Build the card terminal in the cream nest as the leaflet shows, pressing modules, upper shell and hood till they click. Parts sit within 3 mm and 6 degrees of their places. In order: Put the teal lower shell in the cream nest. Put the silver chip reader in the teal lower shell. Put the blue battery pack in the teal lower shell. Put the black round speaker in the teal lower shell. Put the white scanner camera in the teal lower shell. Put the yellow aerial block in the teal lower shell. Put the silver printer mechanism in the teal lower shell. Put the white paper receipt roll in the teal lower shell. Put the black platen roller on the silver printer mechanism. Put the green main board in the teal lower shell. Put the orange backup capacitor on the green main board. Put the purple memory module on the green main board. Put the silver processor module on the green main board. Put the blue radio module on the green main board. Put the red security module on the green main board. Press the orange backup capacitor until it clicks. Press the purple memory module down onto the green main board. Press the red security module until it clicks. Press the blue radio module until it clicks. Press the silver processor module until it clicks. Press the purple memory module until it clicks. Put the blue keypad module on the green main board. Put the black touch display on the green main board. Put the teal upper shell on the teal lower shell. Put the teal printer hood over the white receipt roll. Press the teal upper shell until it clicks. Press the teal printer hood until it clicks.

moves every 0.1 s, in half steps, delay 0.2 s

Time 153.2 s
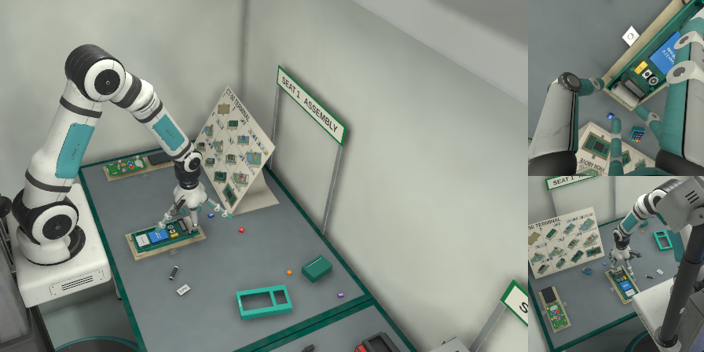C540 R461774524504600503472498596066t500459646i612463630m524533647r476533647l388463629e417627482

B470499501
Ri502499498 B464499502
Ri502499498 B470499502
B485500501
hold
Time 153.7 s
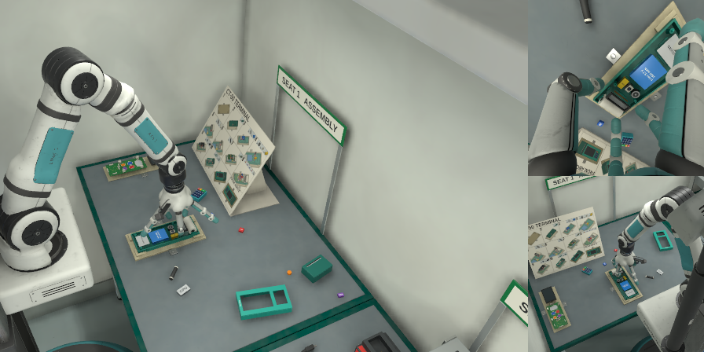C540 R449773518504600503471498596066t500459646i612464630m524533647r476533647l388463629e407627477

hold
hold
hold
hold
hold
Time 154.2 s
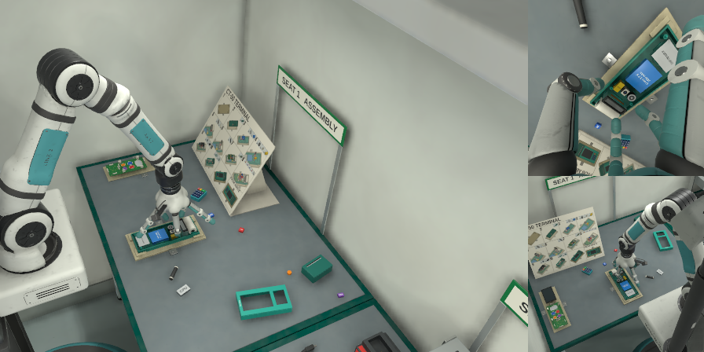C540 R448774518504600503471498596066t500459646i613463629m524533647r476533647l388463629e405627475

hold
hold
R500500486500490500500t500503500m498497500r502498500
R502502472500478500500t500506500m496494500r504495500
R502506454500462502500t500509500m494492500r505492500
R504508438498446502500t500511500m493491500r506491500
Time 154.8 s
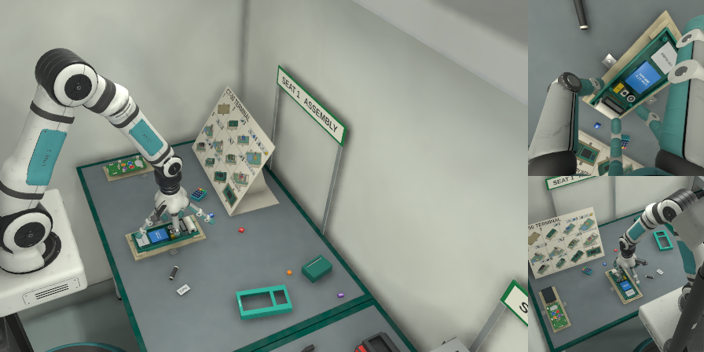C540 R448774517504600503468498595065t500460646i613463629m524533647r477533647l388463629e405627475

R506512424498436502500t500511500m493491500r507490500
R507514418498430502500t500505498i499500501m497496498r503496498
R505516416496428499500t500518491i497501503m489485492r510486492l502501502
R504516422496432499500t500501500i500501500m499498500r501499500l499500500
R503516434496442499500t500504499i500501500m497496499r503497499l500501500
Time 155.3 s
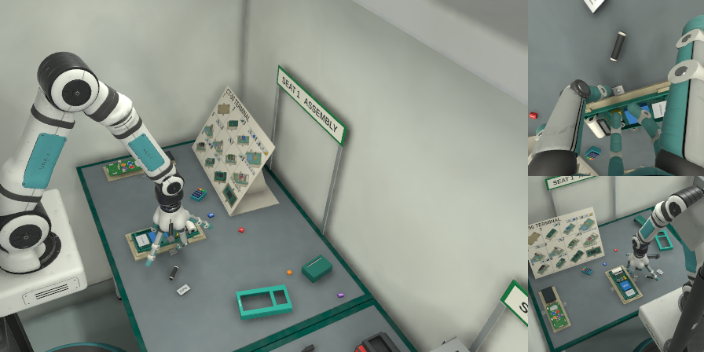C540 R449777502501600503431498572038t500473646i613463629m516522647r484522647l388463629e408626469

R503518446496452499500t500514492i498501501m491488493r509488493l502501502
R503518464498468500500t500497503i502499498m502502502r498502502l499500499
R501516480500484500500t500502500i502499498m498497499r501498500l499499499
R497508490500494500500t500488507i502499498m506509506r494508506l497499497
R499502496i504499496m504506503
